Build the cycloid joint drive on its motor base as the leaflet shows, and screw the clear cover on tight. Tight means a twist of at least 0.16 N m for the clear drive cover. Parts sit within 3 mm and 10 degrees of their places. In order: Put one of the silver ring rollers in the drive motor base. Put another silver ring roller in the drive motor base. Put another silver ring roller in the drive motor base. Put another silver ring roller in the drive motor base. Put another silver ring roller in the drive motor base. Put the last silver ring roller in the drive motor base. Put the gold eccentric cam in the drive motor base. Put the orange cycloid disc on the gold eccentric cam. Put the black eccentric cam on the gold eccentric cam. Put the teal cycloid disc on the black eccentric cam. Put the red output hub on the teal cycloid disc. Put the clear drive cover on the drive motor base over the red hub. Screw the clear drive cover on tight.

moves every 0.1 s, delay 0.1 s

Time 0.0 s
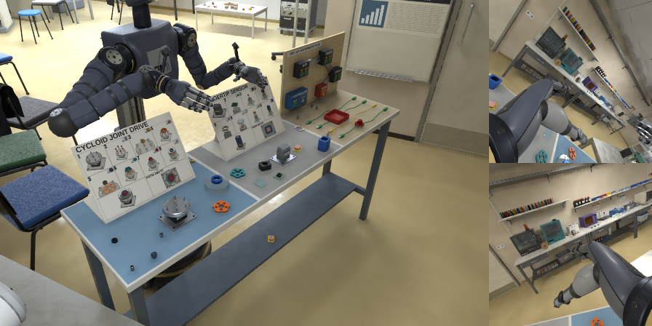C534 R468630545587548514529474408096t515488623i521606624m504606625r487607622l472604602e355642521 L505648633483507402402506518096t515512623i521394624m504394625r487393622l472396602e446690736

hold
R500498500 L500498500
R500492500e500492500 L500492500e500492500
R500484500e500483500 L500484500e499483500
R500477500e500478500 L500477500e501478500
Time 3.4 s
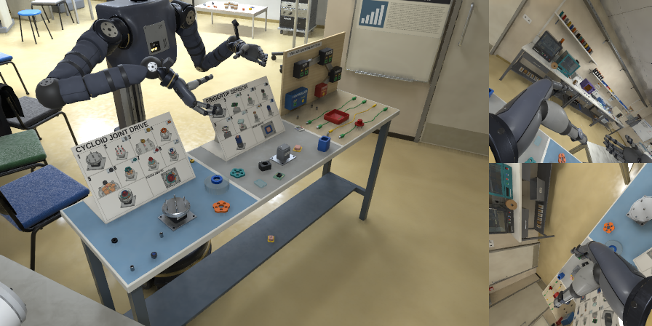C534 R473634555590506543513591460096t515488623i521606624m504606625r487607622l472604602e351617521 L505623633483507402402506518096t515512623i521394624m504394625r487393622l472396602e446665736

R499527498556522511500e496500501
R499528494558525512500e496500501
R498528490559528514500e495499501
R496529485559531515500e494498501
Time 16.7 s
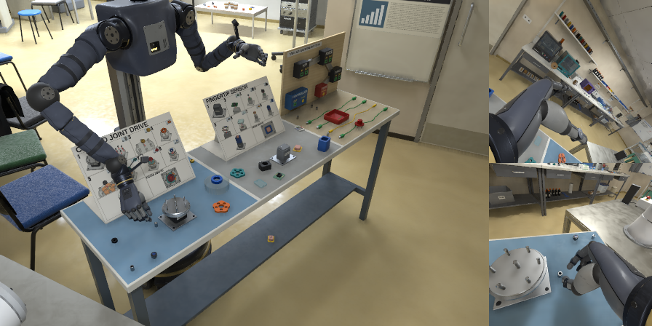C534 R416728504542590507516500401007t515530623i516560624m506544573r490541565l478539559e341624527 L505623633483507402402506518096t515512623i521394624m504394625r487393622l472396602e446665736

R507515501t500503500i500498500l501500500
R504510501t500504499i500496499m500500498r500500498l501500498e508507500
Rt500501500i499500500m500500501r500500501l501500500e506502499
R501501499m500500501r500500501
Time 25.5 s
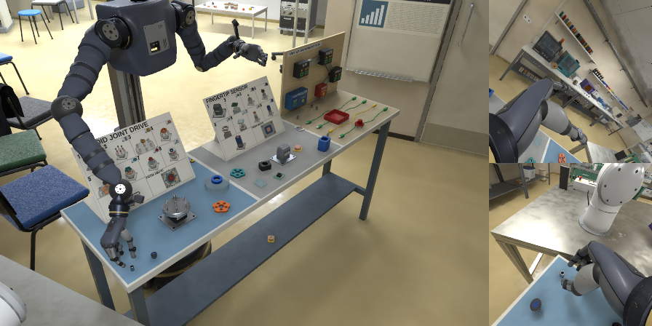C534 R408730456536591478449500414015t515525624i515567625m507544574r491540566l479539560e358634527 L505623633483507402402506518096t515512623i521394624m504394625r487393622l472396602e446665736

R503509498t500502500i500498500m500500499r500500498l500500498
R501504499t501500500m499500500r500500501l500499500
Rt500503499i500496499m500500499r500500499l500500499
R500500500t500501500i499500500m500500501r500500502l500500501
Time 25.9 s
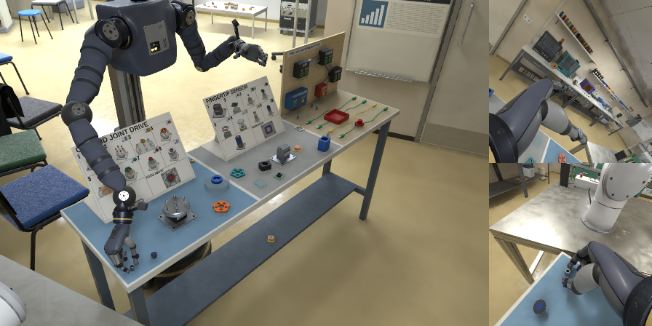C534 R410735455536591478449500414010t515529624i516564625m507543573r490540565l479539558e363639529 L505623633483507402402506518096t515512623i521394624m504394625r487393622l472396602e446665736

Rt500502500i500498500m500501500r500501500
Rm500500501r500500501
Rt500503500i501496500
Rt500503500m500500501
Rt500503500i500496500
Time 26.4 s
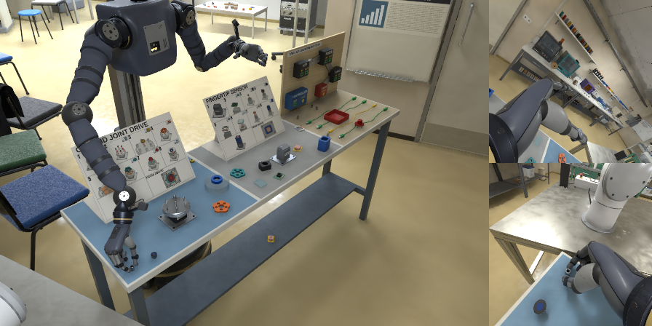C534 R410735455536591478448500414004t515532624i516560625m507543574r490540566l479539559e363639529 L505623633483507402402506518096t515512623i521394624m504394625r487393622l472396602e446665736

Rt500503500i500496500
Rt500503500
Rt499500500i500499500
Rt500502499i500498499m500500498r500500498l500500499
Rt500504499i501496499m500500497r500500497l500500498
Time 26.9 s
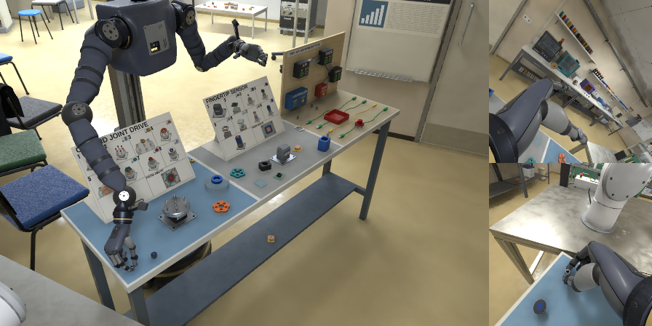C534 R410735455536591478448500414002t515534624i516558626m506544574r490540566l479539559e363639529 L505623633483507402402506518096t515512623i521394624m504394625r487393622l472396602e446665736

Rm500500497l501500497
Rm500500497r500501498
Rr500501498
R500499500m500500498l500501499
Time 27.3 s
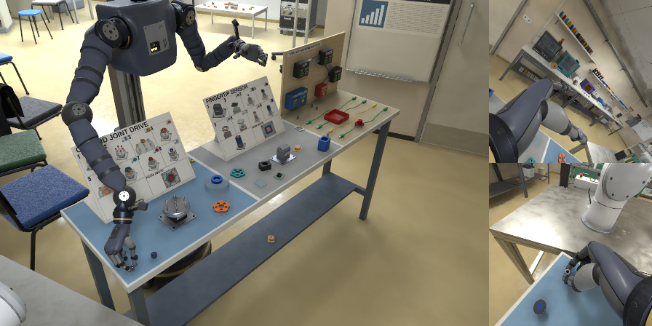C534 R410735455536591478448500414002t515534624i516558626m507544571r490540563l479539557e363639529 L505623633483507402402506518096t515512623i521394624m504394625r487393622l472396602e446665736

R500495500
R500489500
R500482500
R501477502500499500500
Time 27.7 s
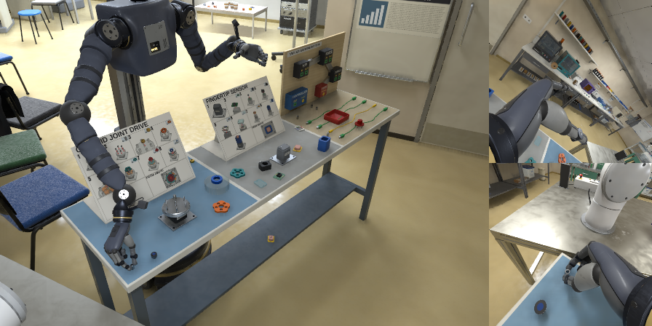C534 R410733455536591478448500414002t515534624i516558626m507544569r490541562l479540556e361637528 L506623633483507402402506518096t515512623i521394624m504394625r487393622l472396602e446665736

R503469506500497500500
R506463514500495500500e477470491
R514465528500492500500e479471493
R521473543500489500500
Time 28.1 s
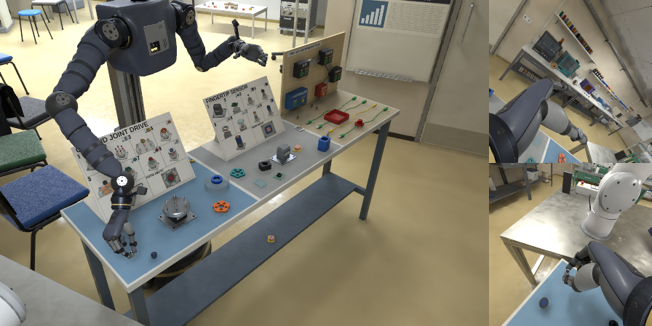C534 R412719458537591479452499412002t515534624i516558626m507544569r490541562l479540556e353627524 L505623633483507402402506518096t515512623i521394624m504394625r487393622l472396602e446665736

R526482551501488500500
R528490554501487500500
R528494555500486500500
R528494554500486500500
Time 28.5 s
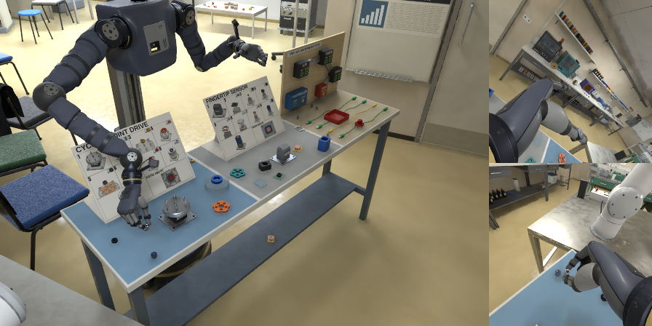C534 R422711479540591486468500405002t515534624i516558626m507544569r490541562l479540556e347621524 L505623633483507402402506518096t515512623i521394624m504394625r487393622l472396602e446665736

R528494554501487500500t502503499e504504500
R527494554501488499500e508506500
R525495550500489499500e510510501
R523498545500491500500e512514502
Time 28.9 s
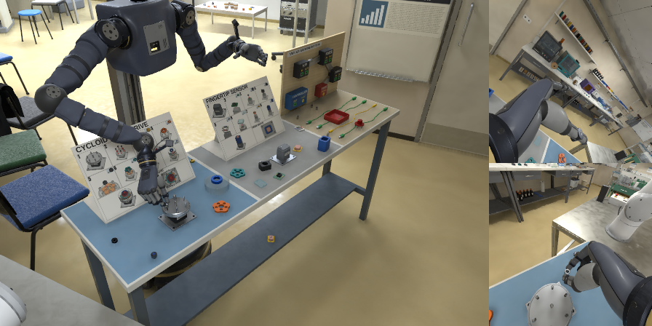C534 R434708504542591495487500401002t516534624i516558626m507544569r490541562l479540556e349623524 L505623633483507402402506518096t515512623i521394624m504394625r487393622l472396602e446665736

R520503537500494500500e513516503
R516507530500495500500
R509512519
R503514508
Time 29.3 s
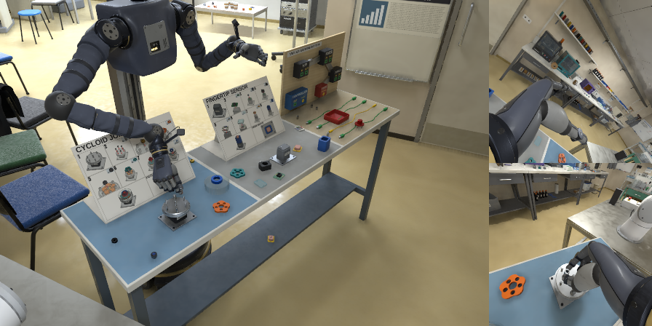C534 R443708521542591499498499400002t516534624i516558626m507544569r490541562l479540556e354630526 L506623633483507402402506518096t515512623i521394624m504394625r487393622l472396602e446665736

R501510502
hold
hold
hold
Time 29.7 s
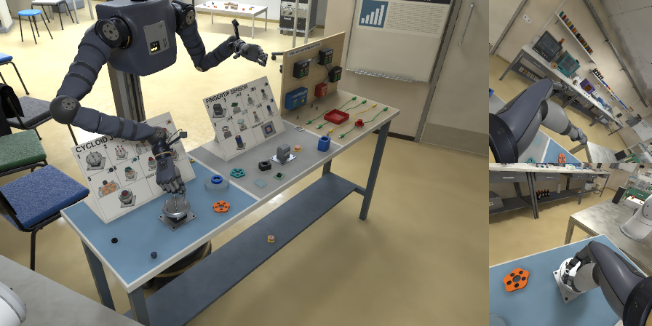C534 R444713523542591499499500400002t516534624i516558626m507544569r490541562l479540556e356633527 L505623633483507402402506518096t515512623i521394624m504394625r487393622l472396602e446665736

R500501500
R499503499
R499505499
R499505499
R499505499t499503500
